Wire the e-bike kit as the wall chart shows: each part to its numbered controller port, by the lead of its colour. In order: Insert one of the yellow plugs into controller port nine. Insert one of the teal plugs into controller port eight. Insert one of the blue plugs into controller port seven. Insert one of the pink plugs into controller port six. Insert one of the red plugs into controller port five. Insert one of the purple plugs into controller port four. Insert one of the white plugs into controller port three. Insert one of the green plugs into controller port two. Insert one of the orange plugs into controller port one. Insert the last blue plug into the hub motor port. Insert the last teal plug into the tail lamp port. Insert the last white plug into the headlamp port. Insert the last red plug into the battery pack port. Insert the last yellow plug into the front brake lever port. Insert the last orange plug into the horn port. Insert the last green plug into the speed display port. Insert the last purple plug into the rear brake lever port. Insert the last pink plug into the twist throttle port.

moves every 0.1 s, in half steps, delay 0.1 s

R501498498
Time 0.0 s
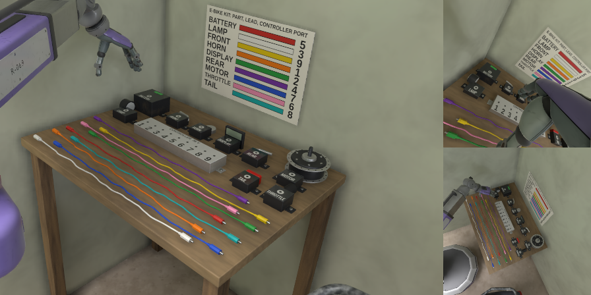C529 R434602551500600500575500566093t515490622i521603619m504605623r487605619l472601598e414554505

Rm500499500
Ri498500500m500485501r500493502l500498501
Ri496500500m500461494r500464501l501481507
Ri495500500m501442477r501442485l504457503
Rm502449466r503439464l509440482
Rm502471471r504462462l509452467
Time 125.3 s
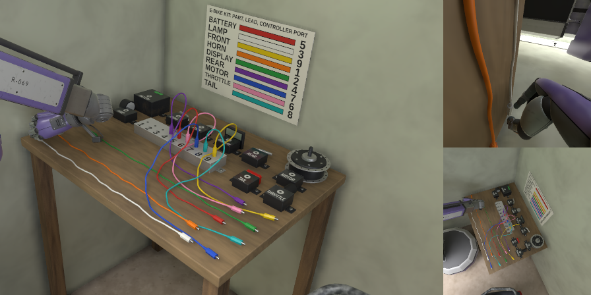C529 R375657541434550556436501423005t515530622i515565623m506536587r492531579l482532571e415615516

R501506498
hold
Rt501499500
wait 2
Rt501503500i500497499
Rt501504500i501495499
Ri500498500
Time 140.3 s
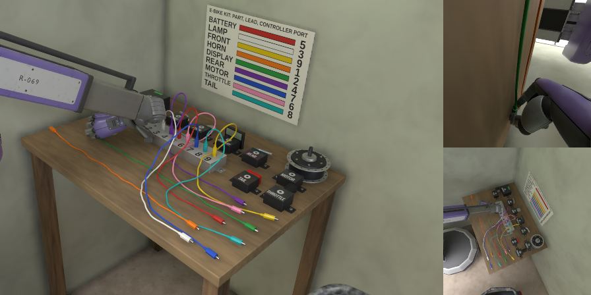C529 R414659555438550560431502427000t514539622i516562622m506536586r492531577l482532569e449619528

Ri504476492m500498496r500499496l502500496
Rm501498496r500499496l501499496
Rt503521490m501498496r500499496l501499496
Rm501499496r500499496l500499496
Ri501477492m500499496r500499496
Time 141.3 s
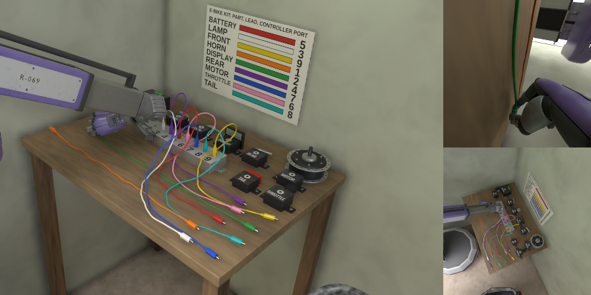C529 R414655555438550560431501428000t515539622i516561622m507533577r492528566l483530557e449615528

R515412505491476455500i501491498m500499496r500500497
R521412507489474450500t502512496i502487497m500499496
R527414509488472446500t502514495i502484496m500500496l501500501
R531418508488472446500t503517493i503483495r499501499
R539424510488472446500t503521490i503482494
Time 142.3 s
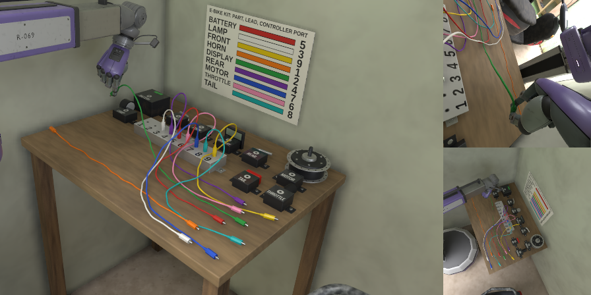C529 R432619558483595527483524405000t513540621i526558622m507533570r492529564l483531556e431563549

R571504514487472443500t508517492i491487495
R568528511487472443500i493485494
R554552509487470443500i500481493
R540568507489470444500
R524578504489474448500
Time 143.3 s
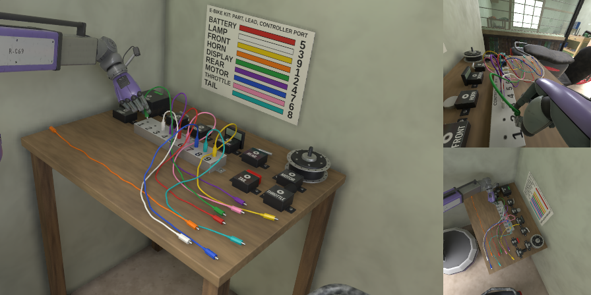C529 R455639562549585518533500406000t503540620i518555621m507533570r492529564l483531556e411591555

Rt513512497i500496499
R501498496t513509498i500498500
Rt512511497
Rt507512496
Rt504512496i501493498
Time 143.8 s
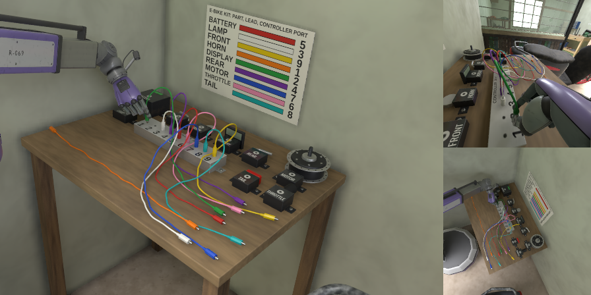C529 R455641562549586518533500406000t509538621i517560622m507533570r492529564l483531556e411593555

Rt502511496
hold
hold
hold
R516502503507498504500
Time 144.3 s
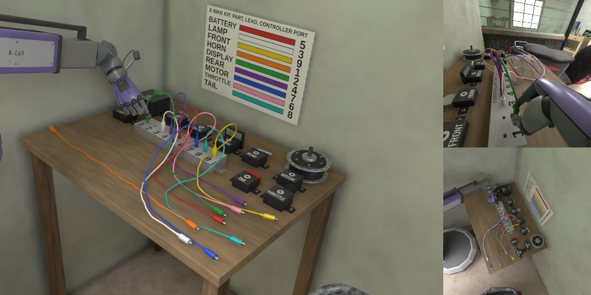C529 R455641562549586518533500406000t509539621i517561622m507533570r492529564l483531556e411593555

R531506508513498511500t502508497
R535508509511500510500
R526508510t502509497i501490498
R515508507t503507497i500493498
R506508502r500500499
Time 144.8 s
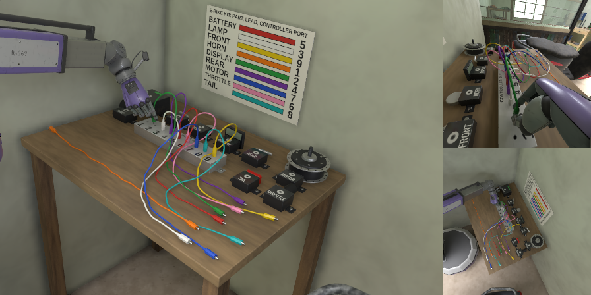C529 R461643564544587523533508406000t509539621i517561622m507533570r492529564l483531556e418592555

R501506498
R499506497m500500501
R499506497
R501506498
R501506498t503509497l500500501
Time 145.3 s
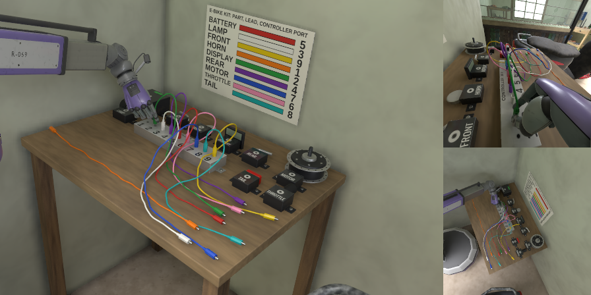C529 R461645565544587523533508406000t509538621i516560622m507533570r492529564l483531556e418594556

R501506498t502511496i501492498
Rt502513495i502490497
Rt501515495i502488497m500500499
Rt501516494i502487496
Rt501517493i501485495
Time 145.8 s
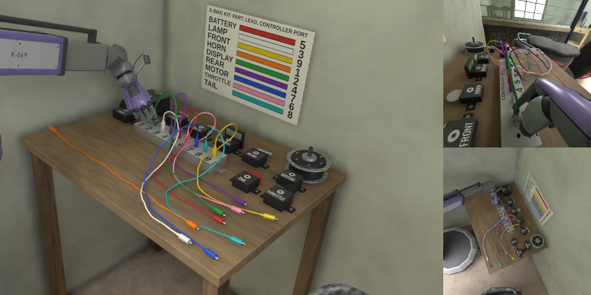C529 R461646565544587523534508406000t508539621i517559622m507533571r492529564l483531557e418595556

R501504496
hold
hold
hold
R503502497499500508500
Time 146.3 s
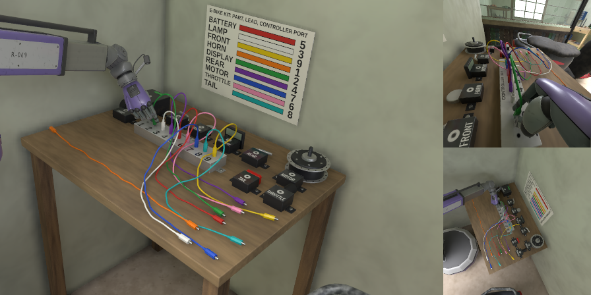C529 R461646565544587524534508406000t504539620i516558621m507533570r492529564l483531557e419595556

R507502498497500516500
R509504499498500520500
R509504497498500520500
R508504496498500514500
Rt514516494
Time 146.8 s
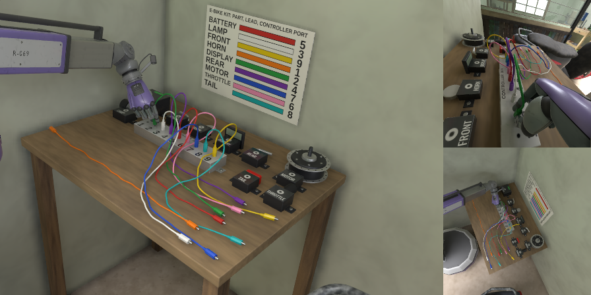C529 R462646565534592522532511406000t503540619i517556621m507533570r492529564l483531557e424592556

hold
hold
hold
hold
Rt509517494i502488496
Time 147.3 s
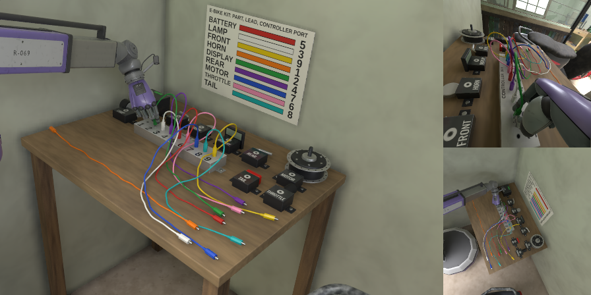C529 R462646565531593522532511406000t506539620i517557621m507533570r492529564l483531557e425592557

hold
hold
hold
R501504498
R501508496
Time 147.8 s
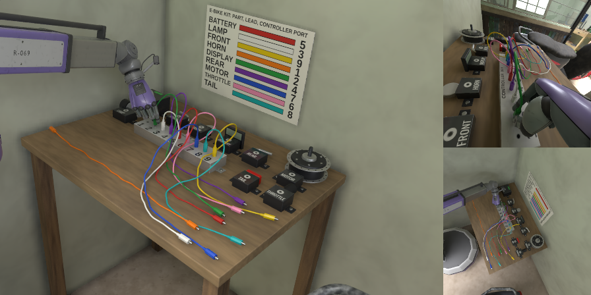C529 R462646565531593522532511406000t506539620i517557621m507533570r492529564l483531557e425592557

R501510496
R501510496t507517494
R501510498
R501510498
R501512498
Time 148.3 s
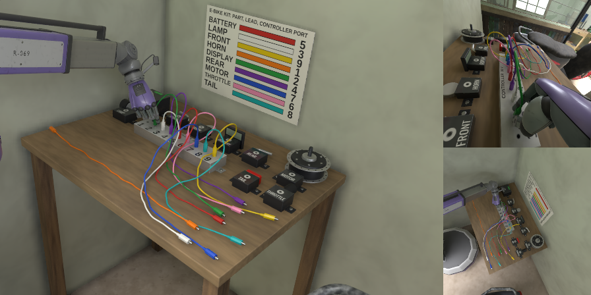C529 R462647565531592522532511406000t507538621i517557621m507533570r492529564l483531557e425592557

hold
Rt505517494
hold
hold
R503510497t505519492i502486495
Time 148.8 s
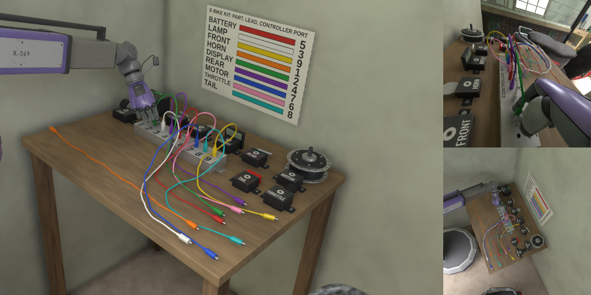C529 R462647565531592522532511406000t506539621i517556621m507533570r492529564l483531557e425593557

R503512497t506521491i503484494
R504514495
Rt506523491i501487495
R504508493t506522492i499492497
R502510494t507522491
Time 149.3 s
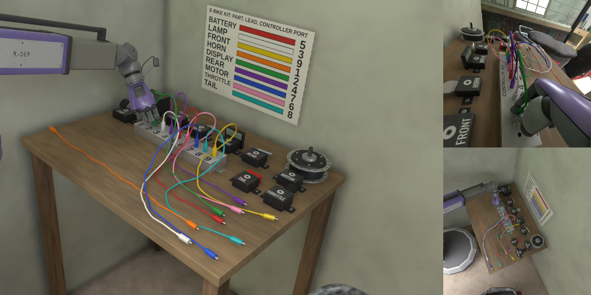C529 R462648565531593522532511406000t505540620i520549619m507533570r492529564l483531557e425593557

R502512494
R502514494
hold
Rt513523490i501490495
hold
hold
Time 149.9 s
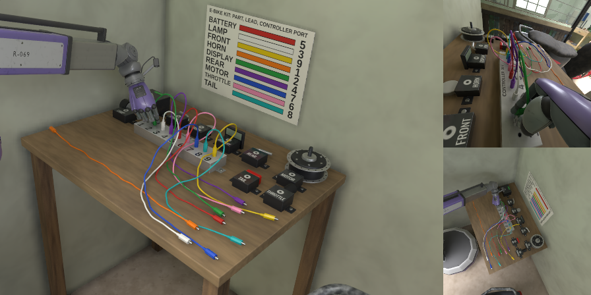C529 R462648565531593522532512406000t505539621i520548619m507533570r492529564l483531557e425593557

hold
R503500499500500500500t510522491i499492496
R503502499t505511496i499496498
R505504497499500497500t499500500i500499500r500500499
R504506495t499499500i501500500r500501500
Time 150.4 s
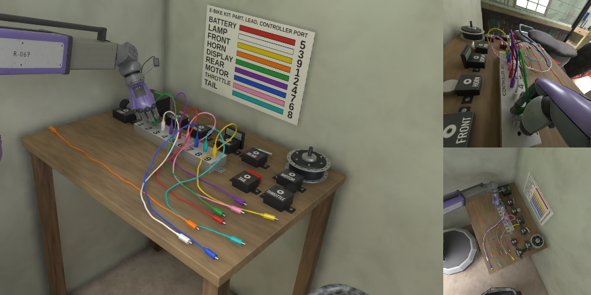C529 R462648566530593522532512406000t507540621i521548618m507533570r492529564l483531557e425593557

R502504494t500499500i501501500r499500500
Rt500499500i500501500r500500499
Rt501499500i499503501m500500502r500500501l500500501
R499502496t502495500i500508503m500500504r500500503l500500502
R498498493t505490501i497515504m500502508r500501507l500500504
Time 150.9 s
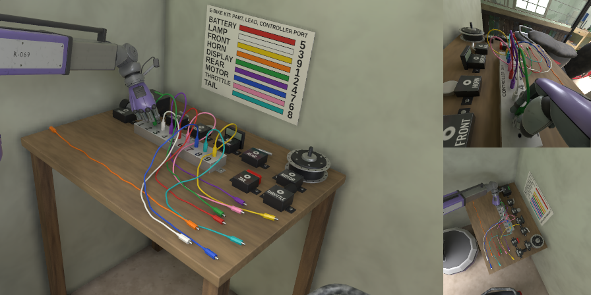C529 R462649565531592522532511406000t507537621i521550619m507533570r492529565l482531557e425594557

R497494491t507489501i495517503m500502509r499501506l500500509
R495492490t506494501i495509501m500503509r499502508l500501507
Rt503501500i497502500m500502507r500501503
Rm500501506r500501503l500501502
Rr500501503l500501502
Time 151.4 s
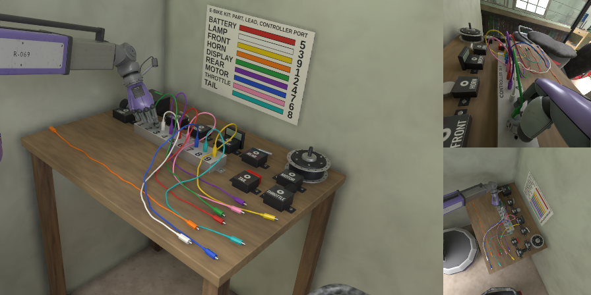C529 R461648564531592522532511406009t515527622i516566623m507535582r491531574l482532565e424593555

Rm500501503l500501502
Rr500500502l500500504
R498496499497500495500l500500504
R495492503495500488500
R492490504492500480500
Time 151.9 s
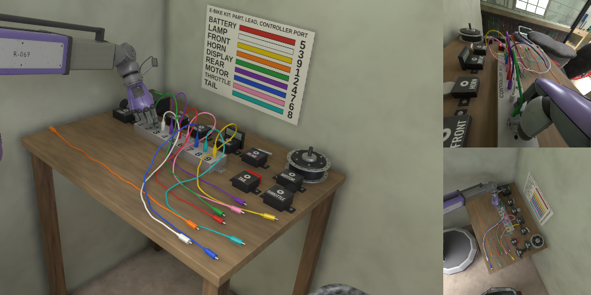C529 R461648564532592521532510406006t515529622i516565623m507537587r492531578l482532569e424593556

R491490503490502478500
R493492502493502481500
hold
hold
R501498498
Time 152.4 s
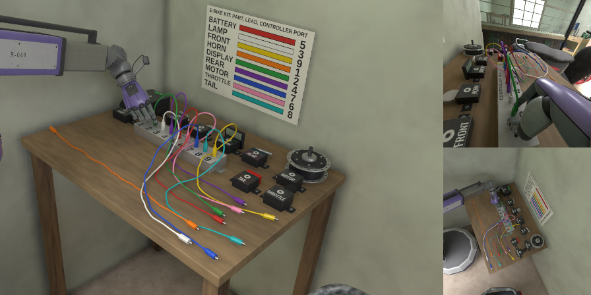C529 R460646565546588516532500405006t515529622i516565623m507537587r492531578l482532570e417596559

hold
Rt500501500i500498500
Rt500504500i500495499
hold
Rt500504500i500496499
Rt500504500i499506501
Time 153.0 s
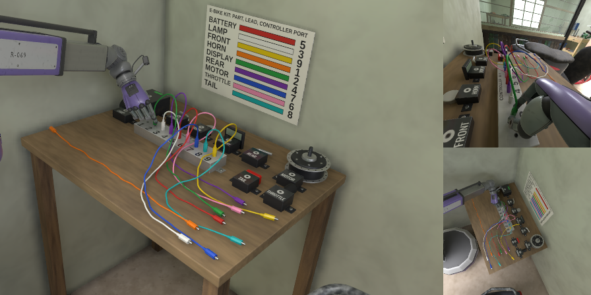C529 R460646565546588516532500405001t515533622i516561622m507537587r492531578l482532570e417596559

Rt500504500i499507501
Rt500504500
Rt500504500
Rt500504500i500501500
Rt500504500
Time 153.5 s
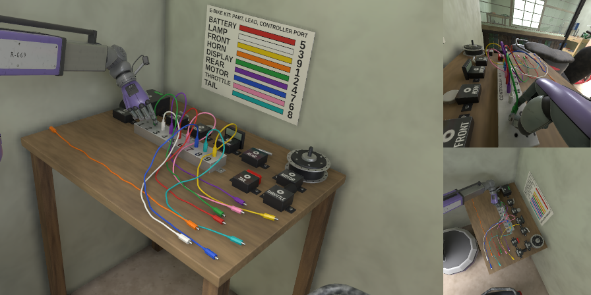C529 R460646565546588516532500405000t515538622i515568623m507537587r492531578l482532570e417596559

Rt500502500
Rt500506497i501491498m500499498r500500498l501500499
Rt501507496i502490498m500498496r500499496l501499496
Rt500502498i500496499m500498496
Rt501510496i501491498m500498496r500499496l501499496
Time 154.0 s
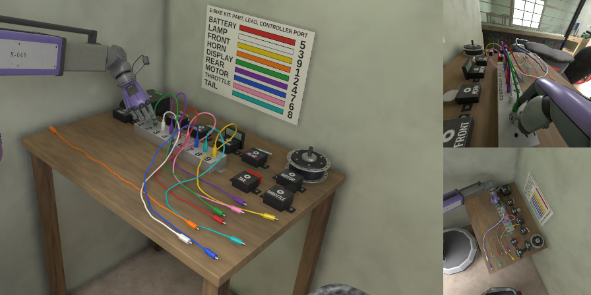C529 R460646565545588516532500405000t515540621i516564622m507536585r492531576l482532568e417596559

Rt502517492i502483496m500498496r500499496l501499496
Rt503519491i503481495m500498496r500499496
Ri503482495m500498496r500499496l501500496
Rm500499496r500499496l501500496
Rm500499496r500499496
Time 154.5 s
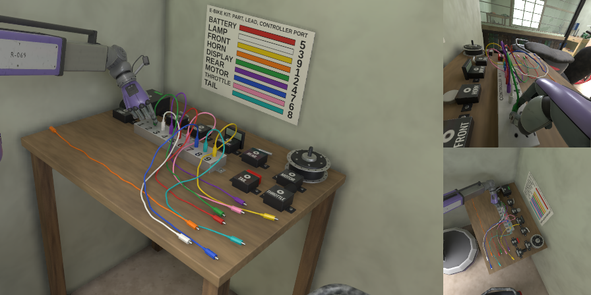C529 R460646565546588516532500405000t516540621i516563622m506534581r492529571l483531562e417596559

Rt502518492m500499496r500499496l501500497
Rm500499496r500499496
R502500501497500501500t503524488i504476492m500499496r500500496l500501498
R503506503494500506500t504525487i505474491m500499496
R503510503493500510500t504526486i504473490m500499496
R502514501t504525487m501499496r500501498
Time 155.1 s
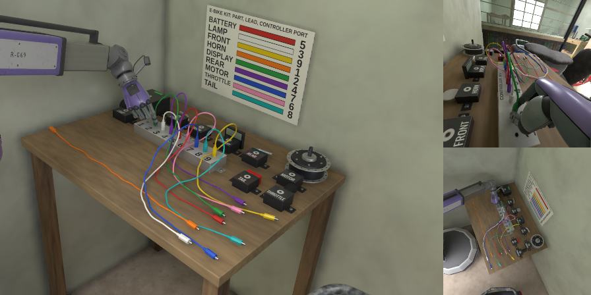C529 R460646565543589513532498405000t515542620i515563622m506533574r492528565l483531557e418597560

R500516500
hold
hold
R502510501
hold
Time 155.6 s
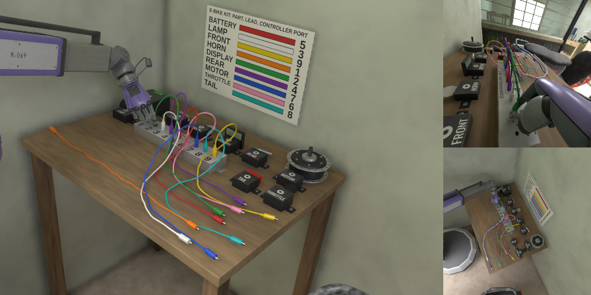C529 R460648565542590512532497405000t516542620i515563622m507532571r492529564l483531556e419598562

R500508500
hold
Rt502523488i505471490m500500499
hold
R501500498500500500500t502518491i504478493
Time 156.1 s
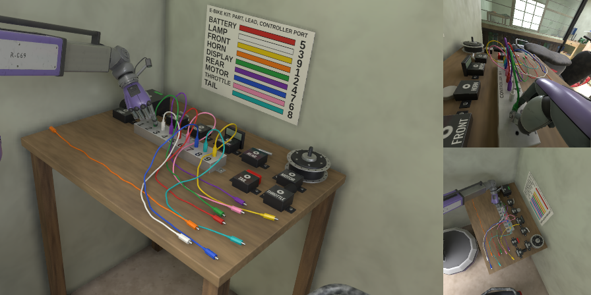C529 R460648565542590512532497405000t516542621i516563622m507532571r492529564l483531556e419598562

R504498495t500507497i500493498
R505498491502500501500t500501500i499501500m500500501r500499500
Rt500500499r500499500
Rt501501499i500502500r500500499
Rt501502499i500502500r500501500
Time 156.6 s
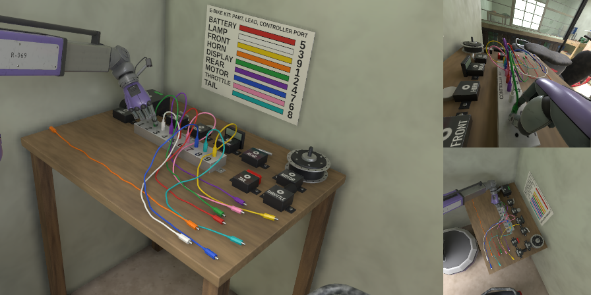C529 R461647565542590512532498405000t515538621i516564622m507532571r492528565l483531557e419597561

Rt501500499i499504500
hold
Ri499501501
Rt501501499i500499500r500500499
Ri500498500
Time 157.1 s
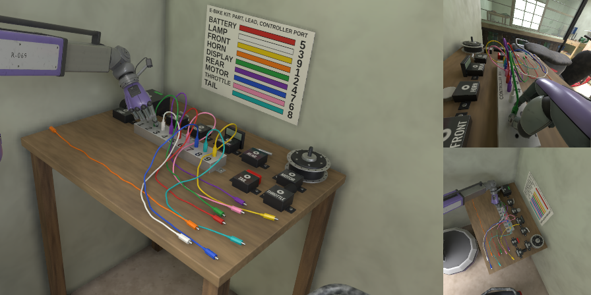C529 R461647564542590512532498405000t516536621i515567623m507532571r493529565l483531557e420597560

Rt501502499i500497500
hold
Rt501503499
hold
hold
Rt502503499
hold
Rt502504499
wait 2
R489492494t501505499i500499500
R478482491t501506499
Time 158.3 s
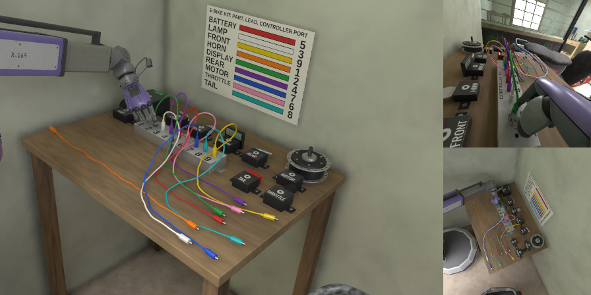C529 R461647564542590512532498405000t517536620i515564622m507532571r493529565l483531557e420597561

R468464488t500506499
R464448486501500503500
R449436488511502510500t498495501m500500504r499500503l500500502
R435436487521504519500t498490502i500501500m499502506r499501507l500500508
R428450487528512532500t498490502m499501506r499501505l500499508
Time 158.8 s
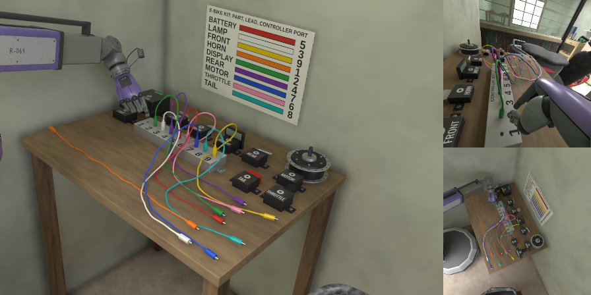C529 R452638562539591514532501405000t517541620i516563622m507532572r492529565l483531557e413588557

R428470489530518543500t499493501i500502500m499503509r500500503l499500506
R428484489530522552500m500503508r500501503
R426490489527522553500m500501503r500501503l500501502
R424494488525522554500m500501503l500501502
R424500488524522556500r499501504l500501505
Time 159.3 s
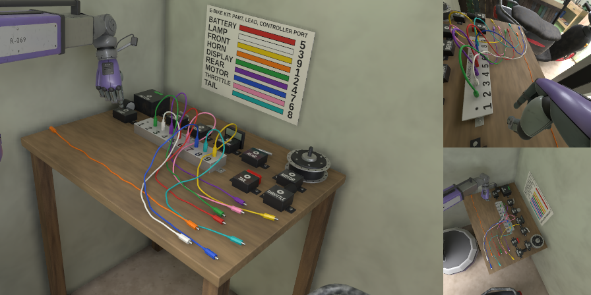C529 R433631560510594533511532406004t515531622i516565622m507535583r492531573l482531565e412572546

R426504489521522557500m500501503l500501502
R426506489517522558500l500501502
R426510489515524559500r500500501l500500502
R428514489512524561500l500500501
R428516489510524560500l501500501
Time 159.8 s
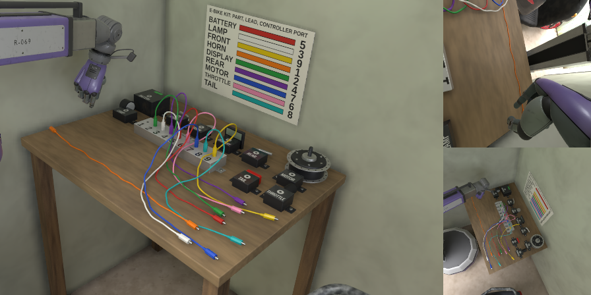C529 R412632558476583550474544414005t515531622i516565622m507536586r491532578l482532569e418573535

R430518490506522559500l501500501
R432524491504522560500
R433528491501524561500
R438534491497524560500
R442540492494522557500
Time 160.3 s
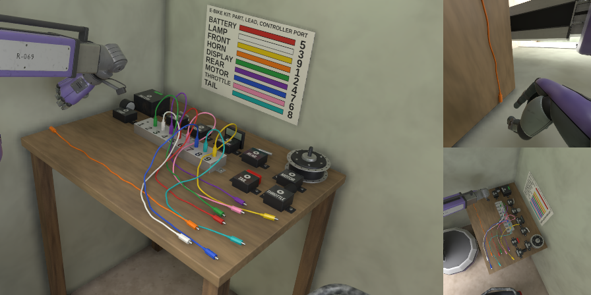C529 R393637557451562561439525425005t515531622i516565622m507536586r491532578l482532570e421588526

R452548493493514540500
R466550495493504521500
R482534496
R494514498497498503500
hold
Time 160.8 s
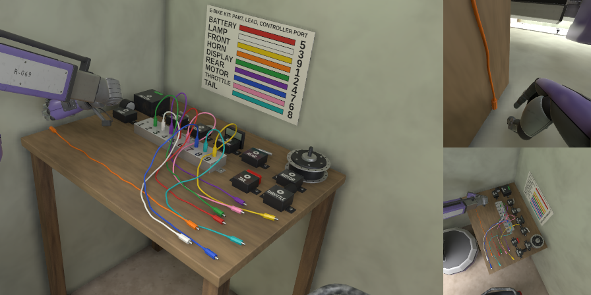C529 R382647556441550564427502431005t515531622i516565622m507536586r491532578l482532570e420607524

hold
R501524498
R500546500
R502552501
R503540499
